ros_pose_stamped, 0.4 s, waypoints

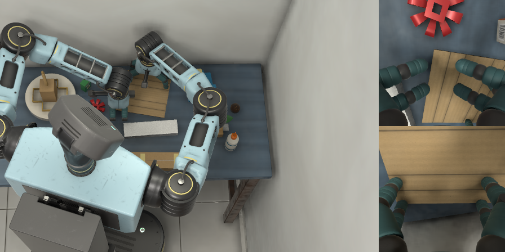R 515 -19 795, 0 0 -100, -14 99 0, 104, tips 19 -60 131, 19 60 131, -19 60 131, -19 -61 131. L 393 44 800, 9 7 -99, 94 33 10, 30, tips 19 23 109, 19 -23 109, -19 -23 109, -19 23 109. Base. Camera -336 -277 2667, 36 4 -93, 29 -96 7
right_pose: {position: {x: 0.5152, y: -0.0187, z: 0.7951}, orientation: {x: 0.072, y: -0.997, z: 0.000, w: 0.001}}
right_gripper: {position: 0.1045}
right_thumb: {thumb_x: 0.0187, thumb_y: -0.0603, thumb_z: 0.1314}
right_index: {index_x: 0.0186, index_y: 0.0603, index_z: 0.1312}
right_middle: {middle_x: -0.0186, middle_y: 0.0603, middle_z: 0.1312}
right_ring: {ring_x: -0.0186, ring_y: -0.0606, ring_z: 0.1312}
left_pose: {position: {x: 0.3926, y: 0.0436, z: 0.7996}, orientation: {x: 0.577, y: 0.815, z: 0.053, w: 0.015}}
left_gripper: {position: 0.0298}
left_thumb: {thumb_x: 0.0186, thumb_y: 0.0227, thumb_z: 0.1088}
left_index: {index_x: 0.0186, index_y: -0.0233, index_z: 0.1089}
left_middle: {middle_x: -0.0186, middle_y: -0.0233, middle_z: 0.1089}
left_ring: {ring_x: -0.0186, ring_y: 0.0230, ring_z: 0.1089}
base: {forward: 0.0000, left: 0.0000, turn_left: 0.000}

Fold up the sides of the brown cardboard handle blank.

right_pose: {position: {x: 0.5148, y: -0.0193, z: 0.7850}, orientation: {x: 0.072, y: -0.997, z: -0.001, w: 0.001}}
right_gripper: {position: 0.1026}
right_thumb: {thumb_x: 0.0186, thumb_y: -0.0596, thumb_z: 0.1319}
right_index: {index_x: 0.0186, index_y: 0.0592, index_z: 0.1318}
right_middle: {middle_x: -0.0186, middle_y: 0.0596, middle_z: 0.1311}
right_ring: {ring_x: -0.0186, ring_y: -0.0577, ring_z: 0.1321}
left_pose: {position: {x: 0.3930, y: 0.0452, z: 0.7862}, orientation: {x: 0.577, y: 0.815, z: 0.053, w: 0.017}}
left_gripper: {position: 0.0302}
left_thumb: {thumb_x: 0.0186, thumb_y: 0.0227, thumb_z: 0.1089}
left_index: {index_x: 0.0186, index_y: -0.0236, index_z: 0.1087}
left_middle: {middle_x: -0.0186, middle_y: -0.0236, middle_z: 0.1087}
left_ring: {ring_x: -0.0186, ring_y: 0.0234, ring_z: 0.1086}
base: {forward: -0.0002, left: -0.0002, turn_left: 0.000}
